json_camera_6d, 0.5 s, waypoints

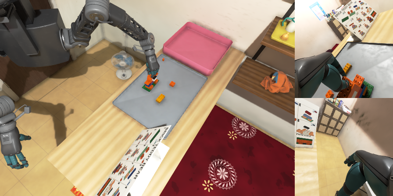R -511 225 742, -5 55 83, 21 82 -53, 96, tips 15 -12 123, 21 106 124, 4 106 125, -13 107 122. L 23 -151 1139, -3 55 83, -44 -75 49, 3, tips 15 -35 124, 16 -60 125, 7 -45 63, -10 -42 56. Base. Camera 1781, 5 -55 -83
{"right": {"position": [-0.511, 0.225, 0.742], "rotation": [0.977, -0.145, 0.159, 0.208, 0.823, -0.529], "gripper": 0.096, "thumb": [0.015, -0.012, 0.123], "index": [0.021, 0.106, 0.124], "middle": [0.004, 0.106, 0.125], "ring": [-0.013, 0.107, 0.122]}, "left": {"position": [0.023, -0.151, 1.139], "rotation": [-0.897, 0.353, -0.267, -0.442, -0.754, 0.487], "gripper": 0.003, "thumb": [0.015, -0.035, 0.124], "index": [0.016, -0.060, 0.125], "middle": [0.007, -0.045, 0.063], "ring": [-0.010, -0.042, 0.056]}, "base": [0.000, 0.000, 0.000]}

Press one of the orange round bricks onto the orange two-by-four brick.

{"right": {"position": [-0.511, 0.225, 0.742], "rotation": [0.977, -0.144, 0.159, 0.208, 0.823, -0.529], "gripper": 0.096, "thumb": [0.015, -0.012, 0.123], "index": [0.021, 0.106, 0.124], "middle": [0.004, 0.106, 0.125], "ring": [-0.013, 0.107, 0.122]}, "left": {"position": [0.023, -0.149, 1.142], "rotation": [-0.901, 0.340, -0.271, -0.432, -0.762, 0.482], "gripper": 0.000, "thumb": [0.018, -0.051, 0.119], "index": [0.018, -0.043, 0.119], "middle": [0.007, -0.045, 0.062], "ring": [-0.010, -0.042, 0.056]}, "base": [0.000, 0.000, -0.001]}
